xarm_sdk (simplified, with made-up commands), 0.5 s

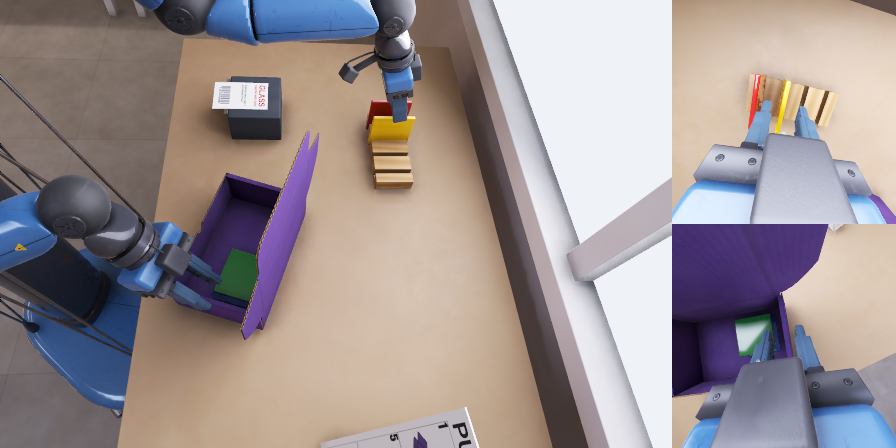R 411 -127 127, 57 -8 -82, -14 -99 0, 32. L 682 314 127, 25 6 -97, 23 -97 0, 36. Base. Camera 586 -327 769, 1 48 -88, 99 13 8
right.set_servo_cartesian([411.0, -127.2, 127.2, 179.8, -35.0, -8.1])
right.set_gripper_position(290)
left.set_servo_cartesian([681.7, 313.5, 126.6, -180.0, -14.8, 13.5])
left.set_gripper_position(327)
base.move(0.0, 0.0, 0.0)

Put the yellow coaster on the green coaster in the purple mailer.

right.set_servo_cartesian([411.4, -127.0, 127.0, 179.8, -35.0, -8.1])
left.set_servo_cartesian([683.8, 314.1, 81.2, -179.7, -15.4, 13.6])
base.move(0.1, 0.0, 0.0)
